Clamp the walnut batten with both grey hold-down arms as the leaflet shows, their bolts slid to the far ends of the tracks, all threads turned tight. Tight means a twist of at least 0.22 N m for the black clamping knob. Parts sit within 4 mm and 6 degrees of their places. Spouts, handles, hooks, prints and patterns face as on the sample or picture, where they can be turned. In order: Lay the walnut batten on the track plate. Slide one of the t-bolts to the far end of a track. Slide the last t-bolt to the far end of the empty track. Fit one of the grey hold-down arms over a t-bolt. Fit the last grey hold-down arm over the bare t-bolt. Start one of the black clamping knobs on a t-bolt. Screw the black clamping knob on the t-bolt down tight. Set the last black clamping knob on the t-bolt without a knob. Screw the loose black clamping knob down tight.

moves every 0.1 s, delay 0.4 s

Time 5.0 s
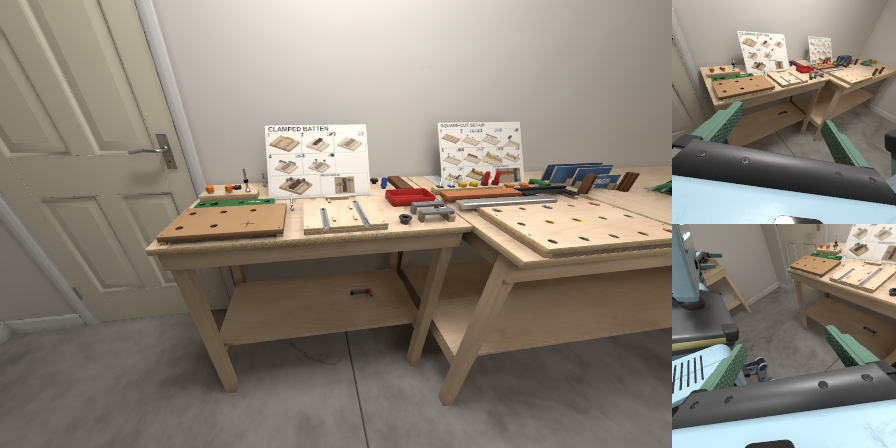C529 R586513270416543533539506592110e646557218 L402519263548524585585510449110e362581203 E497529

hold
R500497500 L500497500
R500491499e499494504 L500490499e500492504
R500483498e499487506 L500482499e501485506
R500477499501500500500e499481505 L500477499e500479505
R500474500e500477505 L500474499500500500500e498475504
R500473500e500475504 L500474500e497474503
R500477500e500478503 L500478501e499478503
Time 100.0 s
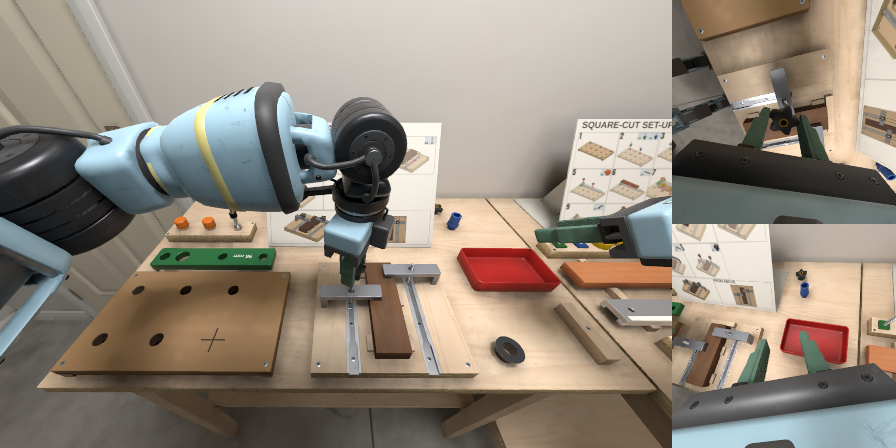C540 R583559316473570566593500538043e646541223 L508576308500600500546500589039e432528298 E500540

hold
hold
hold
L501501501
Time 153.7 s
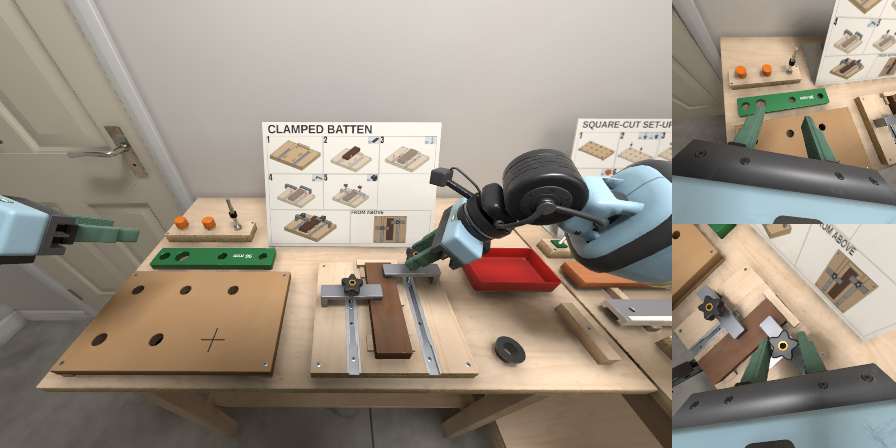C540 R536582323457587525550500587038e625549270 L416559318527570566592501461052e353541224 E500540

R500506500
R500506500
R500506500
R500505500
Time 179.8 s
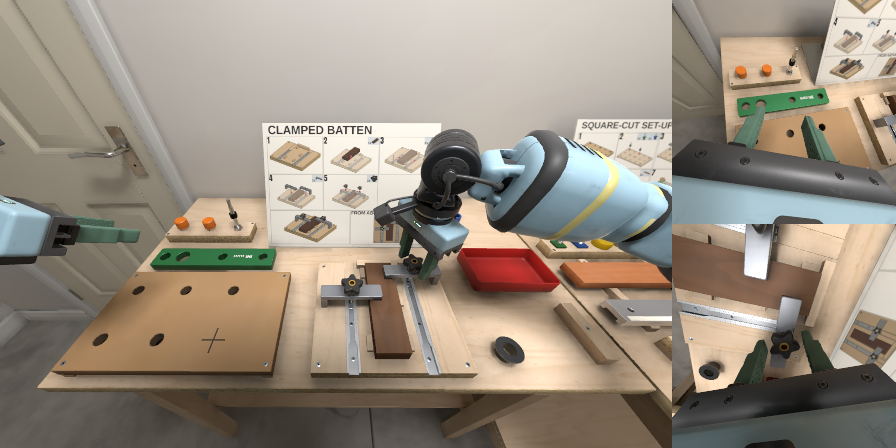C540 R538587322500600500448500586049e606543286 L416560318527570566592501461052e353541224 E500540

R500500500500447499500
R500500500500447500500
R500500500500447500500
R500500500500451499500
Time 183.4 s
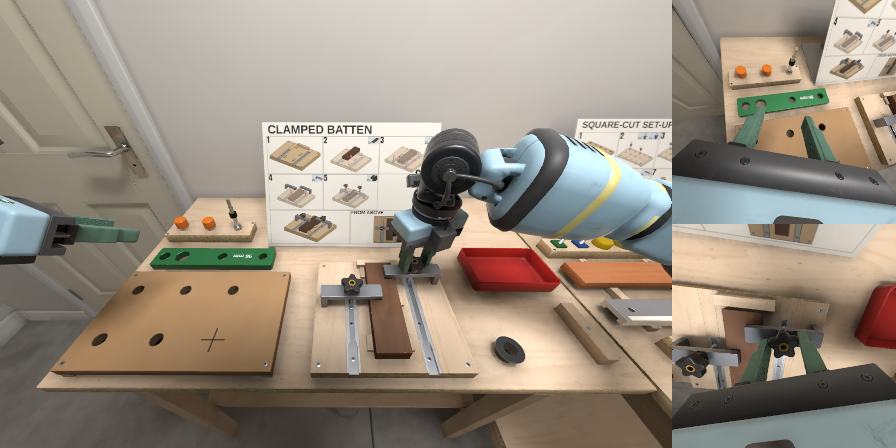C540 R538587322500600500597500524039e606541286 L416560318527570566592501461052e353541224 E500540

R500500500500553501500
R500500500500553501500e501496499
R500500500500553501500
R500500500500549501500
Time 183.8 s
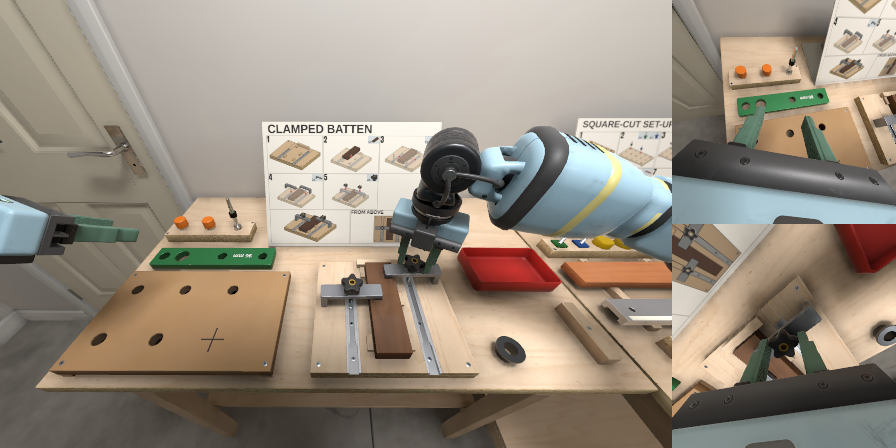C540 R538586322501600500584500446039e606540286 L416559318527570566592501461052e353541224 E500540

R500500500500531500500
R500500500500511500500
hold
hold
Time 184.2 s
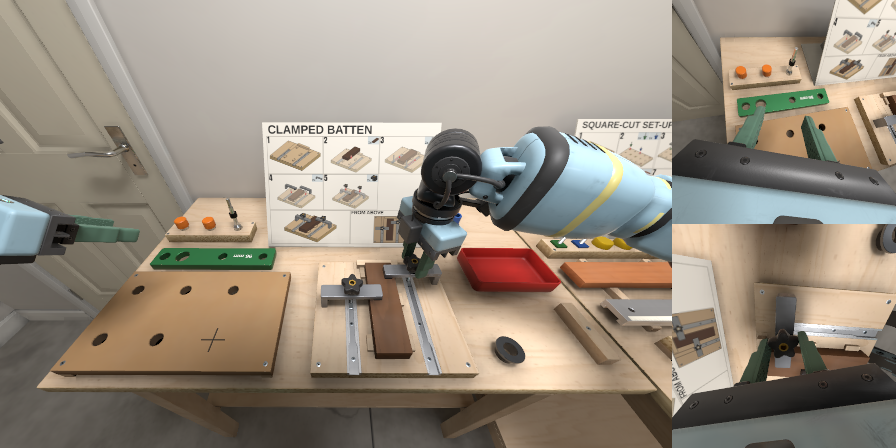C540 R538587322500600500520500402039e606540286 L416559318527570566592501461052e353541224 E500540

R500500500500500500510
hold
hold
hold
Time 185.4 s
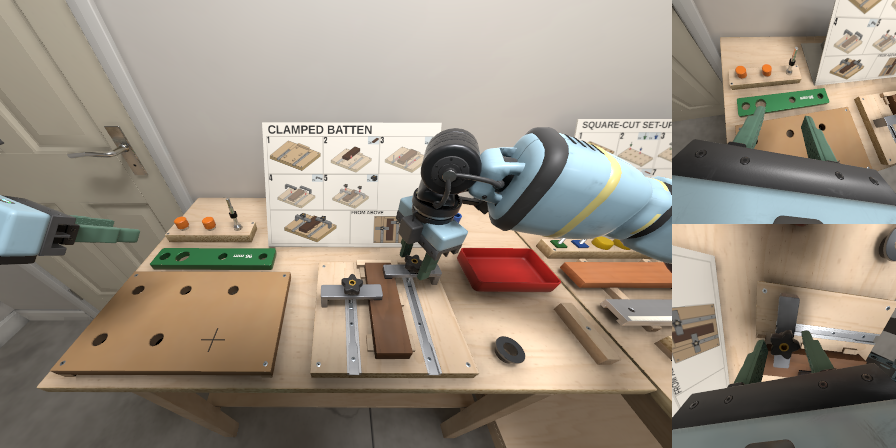C540 R538587322500600500544500410049e606540286 L416560318527570566592501461052e353541224 E500540

R500500500501447500500
R500500500501447500500
R500500500500448499500e500498500
R500500500500448499500
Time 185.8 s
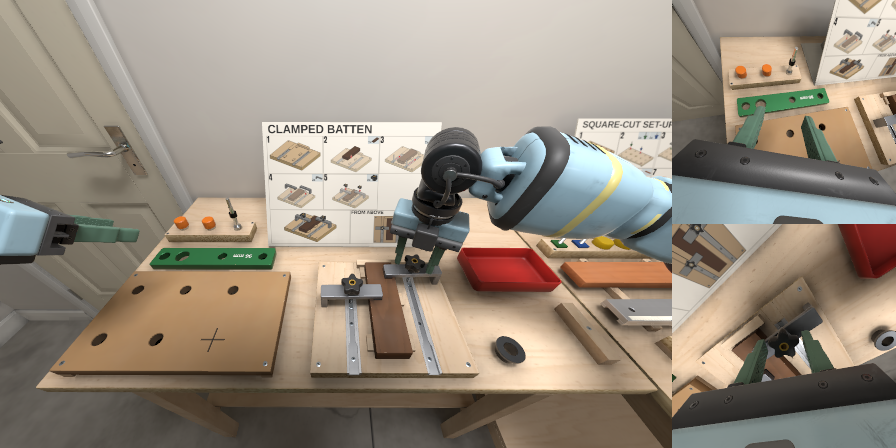C540 R538586322500600500595500469049e606540286 L416559318527570566592501461052e353541224 E500540

R500500500500447500500
R500500500500447500500
R500500500501447499500
R500500500501447499500
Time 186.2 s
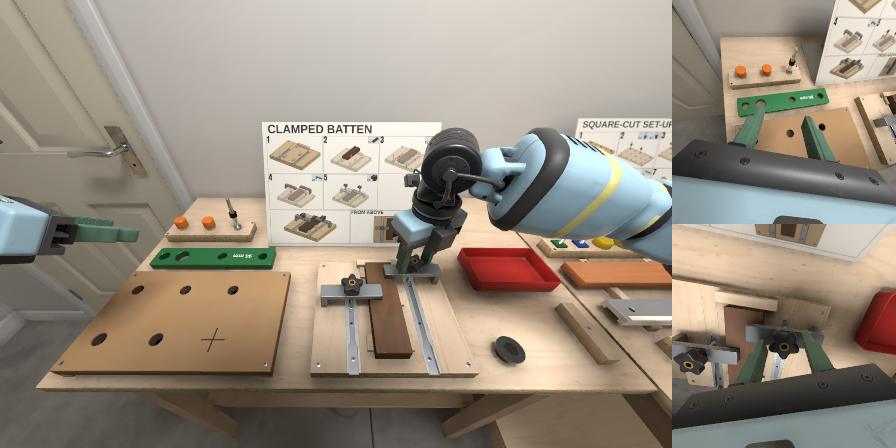C540 R538586322500600500588500547049e606541286 L416559318527570566592501461052e353541224 E500540

R500500500500447500500e500499500
R500500500500448500500
R500500500500448499500
R500500500500447499500
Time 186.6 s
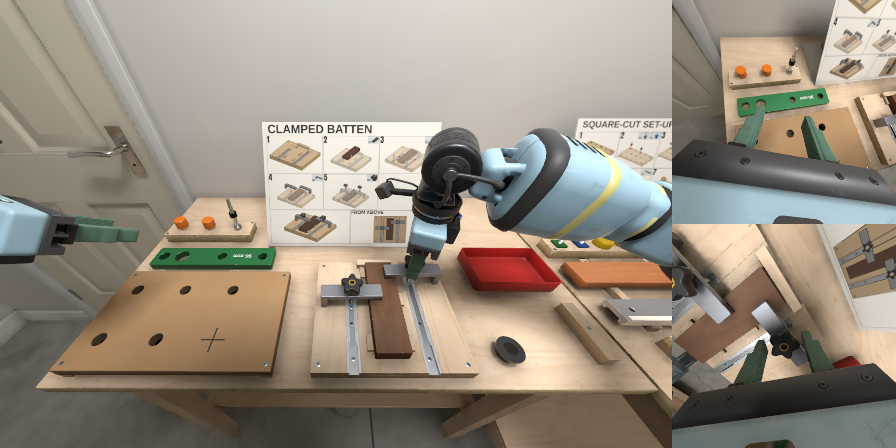C540 R538586322500600501527499596049e606542286 L416559318527570566592501461052e353541224 E500540

R500500500500447500500
R500500500500448500500e500499500
R500500500501448499500
R500500500501447499500
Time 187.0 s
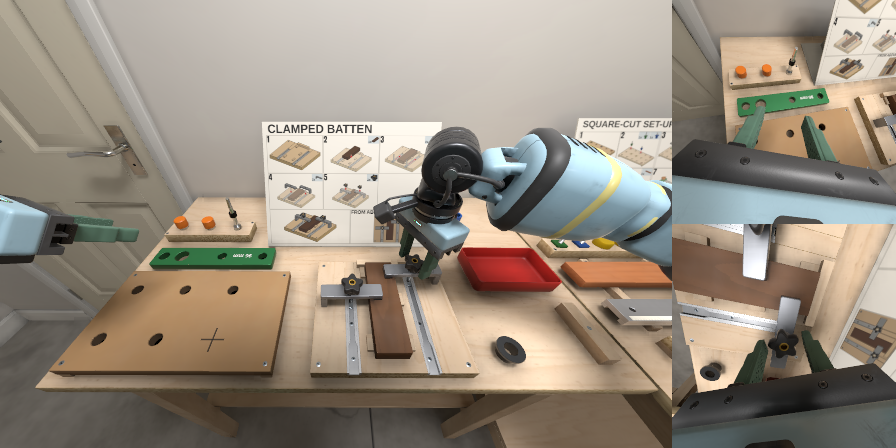C540 R538586322500600500449500586049e606542286 L416559318527570566592501461052e353541224 E500540

R500501500500447499500
R500501500500447500500
R500500500500447500500e501498499
R500499500500447499500
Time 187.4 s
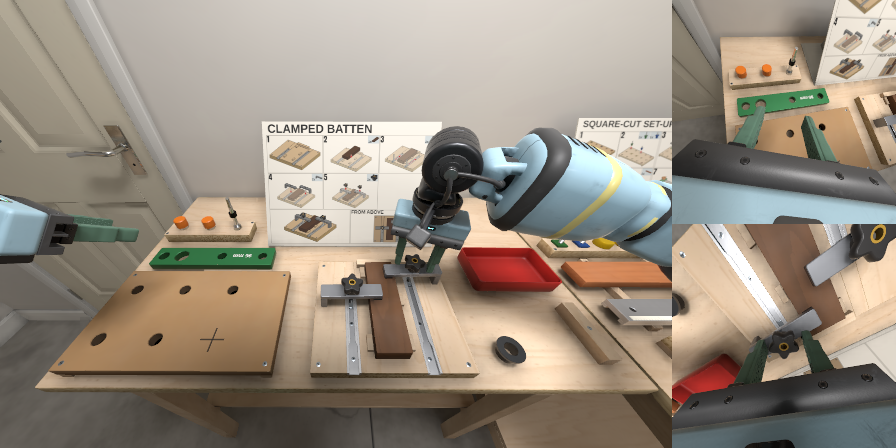C540 R538586322500600501403500523049e606542286 L416559318527570566592501461052e353541224 E500540

R500499500501460499500
R500501500500481500500
R500500500500495500500
R500500500
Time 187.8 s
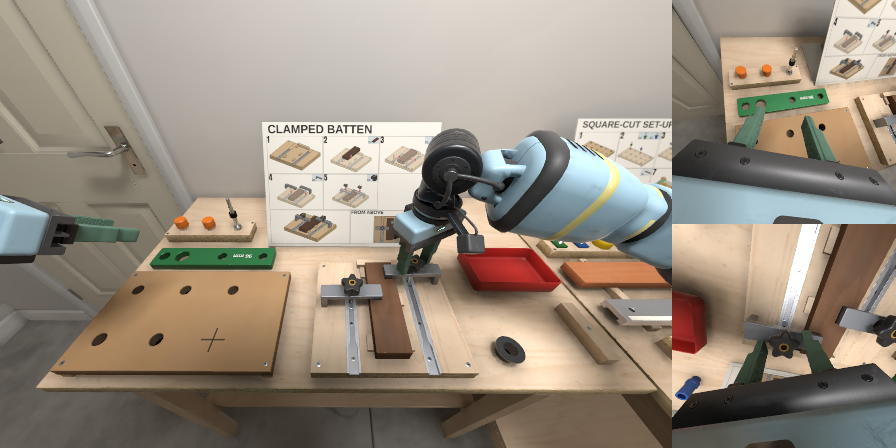C540 R538587322500600500416500446049e606543286 L416559318527570566592501461052e353541224 E500540

R500500500500501500460
R500500500500501500460
R500500500500500500460
hold
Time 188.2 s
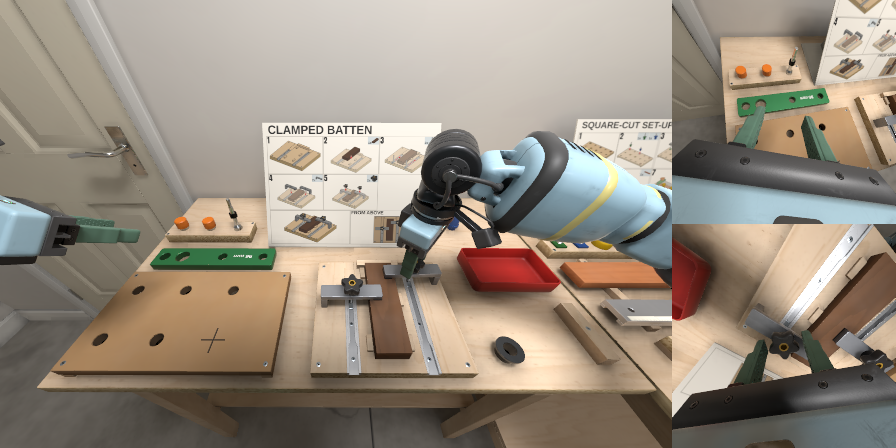C540 R538587322500600500434500425049e606543286 L416560318527570566592501461052e353541224 E500540

hold
R500500500500500500460
R500500500500500500490
R500500500500500500490
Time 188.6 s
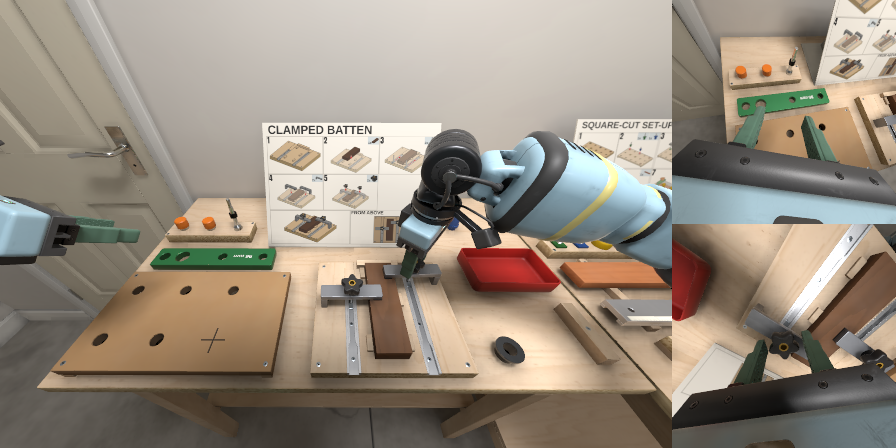C540 R538587322500600500433500425049e606543286 L416560318527570566592501461052e353541224 E500540

R500500500500512500490
R500500500500532500500
R500500500500546501500
R500500500500550501500
R500500500500550501500e500497500
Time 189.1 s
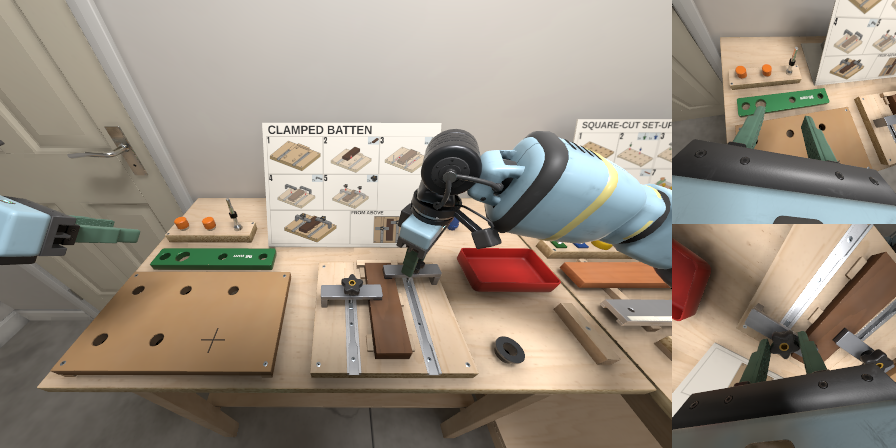C540 R538587322500600500434500425039e606543286 L416560318527570566592501461052e353541224 E500540

R499500500499550501500
R499500500500551501500
R499500500500551501500
R499500500500539501500
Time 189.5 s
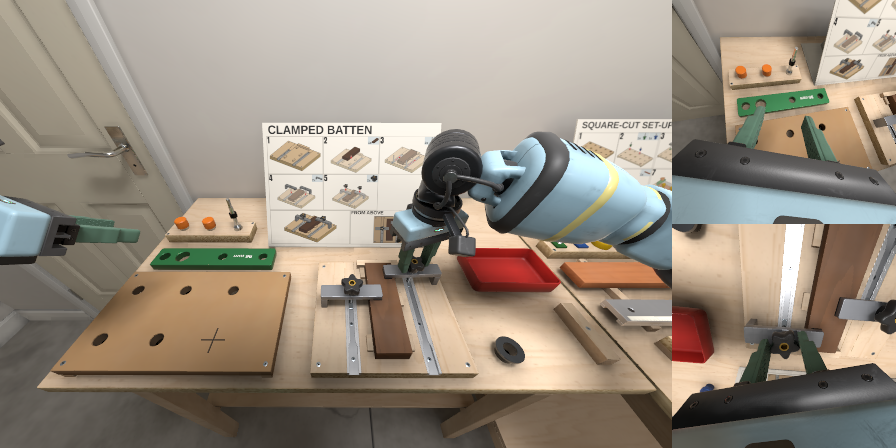C540 R538587322500600501403500477039e606544286 L416560318527570566592501461052e353541224 E500540

R499500500500518501500
hold
hold
R499500501500509502506
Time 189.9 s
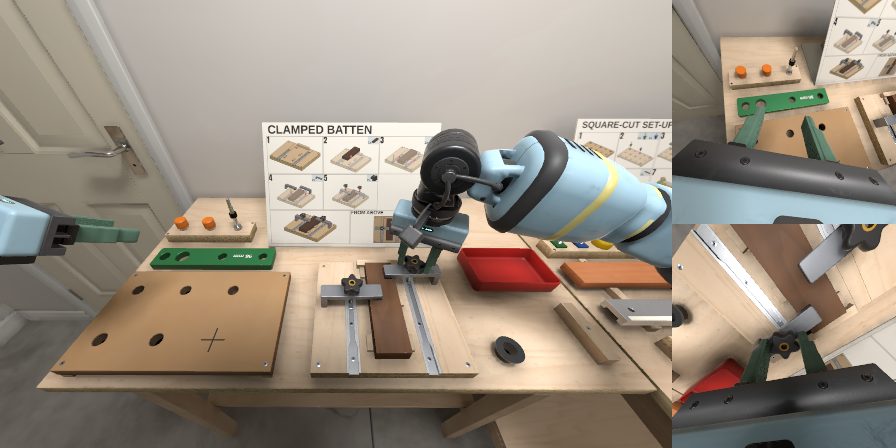C540 R538587322501600500414500551039e606543286 L416560318527570566592501461052e353541224 E500540

R499500501500517502500e502498499
R499500501500520501500
R499500501501520501500
R499500501501520501500
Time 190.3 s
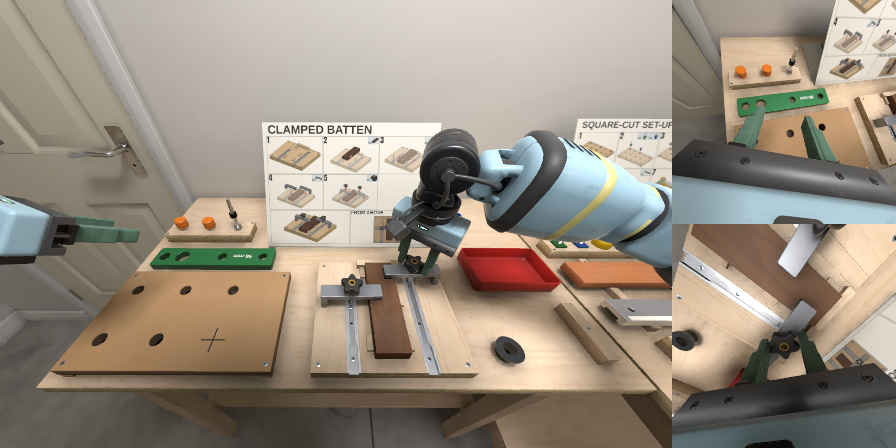C540 R538587322501600500423501564039e605543287 L416560318527570566592501461052e353541224 E500540

R499500501501521501500
R499500501501521501500
R499500501501520501500
R499500501500520501500
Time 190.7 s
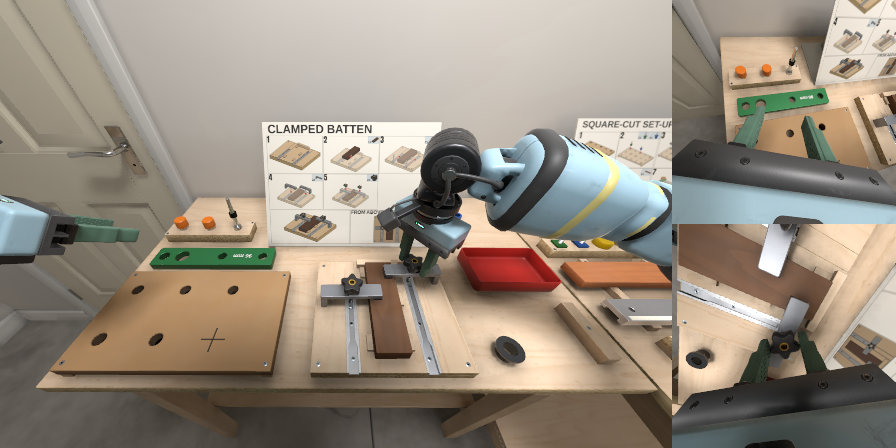C540 R538587322500600500444500583040e606542286 L416559318527570566592501461052e353541224 E500540

R499500501500520501500
R499500501500516500500
R500500500500498500500
R500500500500492500506
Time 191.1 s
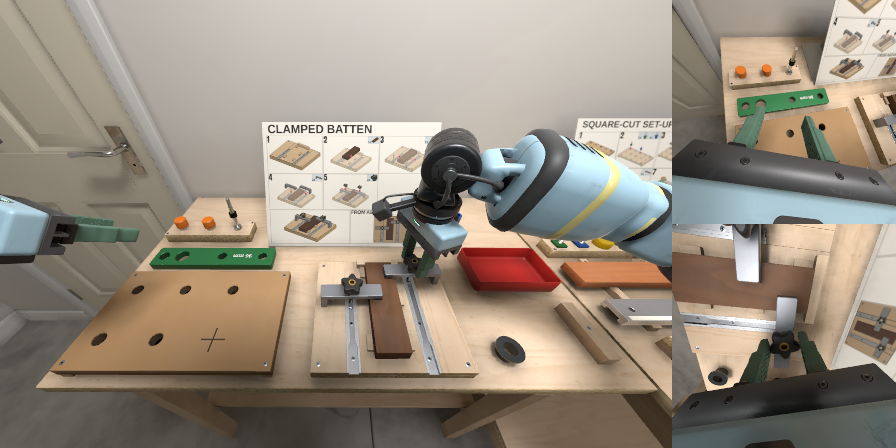C540 R538587322500600500471500596040e606542286 L416559318527570566592501461052e353541224 E500540

hold
hold
hold
R500500501500499500510
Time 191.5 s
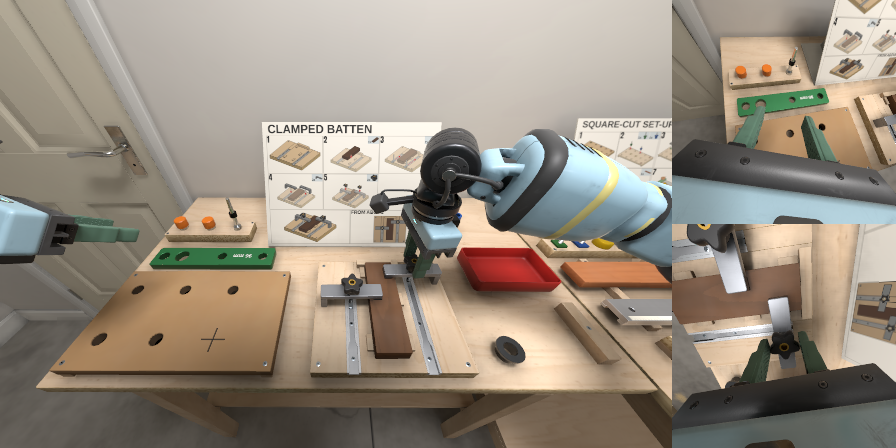C540 R538587322500600500486500599040e606543286 L416559318527570566592501461052e353541224 E500540

hold
R500500500500500500500
R500500500500501500500
R500500500500502500500
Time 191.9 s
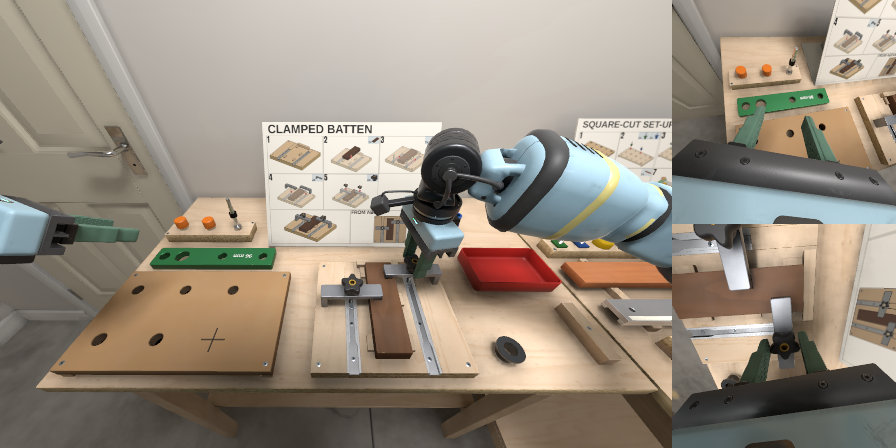C540 R538587322500600500483500599039e606543286 L416559318527570566592501461052e353541224 E500540

hold
hold
R500500500500500500496
hold
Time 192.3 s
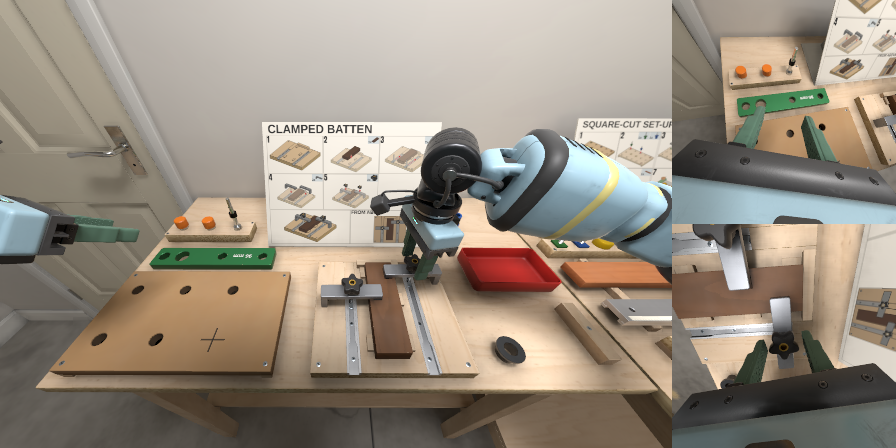C540 R538587322500600500484500599049e606543286 L416559318527570566592501461052e353541224 E500540

R500500500500500500496
hold
R500500501500500500496
hold
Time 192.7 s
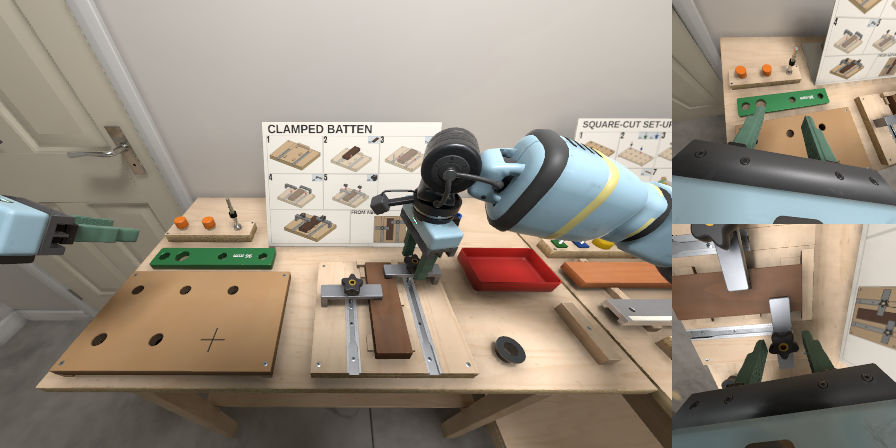C540 R538587322500600500485500599045e606543286 L416559318527570566592501461052e353541224 E500540

R500500501500500500496
hold
R500500501500500500496
R500500501500504500500
